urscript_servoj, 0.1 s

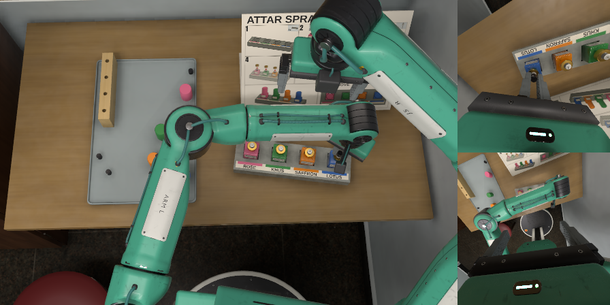R joints 143 15 -98 70 -42 112 -119, 490 -47 561, 0 1 -100, 0 -100 -1, 110. L joints 96 -6 -96 75 97 -85 -126, 544 -177 102, 0 0 -100, 46 89 0, 13. Torso joints 525. Base. Camera 101 60 1344, 32 3 -95, 11 -99 0
servoj([2.5028, 0.2616, -1.7178, 1.2152, -0.7385, 1.9521, -2.0842]) # right
rq_move(0) # right
servoj([1.6745, -0.1129, -1.6799, 1.3143, 1.6979, -1.4813, -2.2035]) # left
rq_move(225) # left
set_torso([0.525])
set_base([0.000, 0.000, 0.0000])

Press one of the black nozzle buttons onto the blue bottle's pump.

servoj([1.6711, -0.1092, -1.6799, 1.3187, 1.6949, -1.4760, -2.2027]) # left
rq_move(255) # left
set_base([0.000, 0.000, 0.0001])
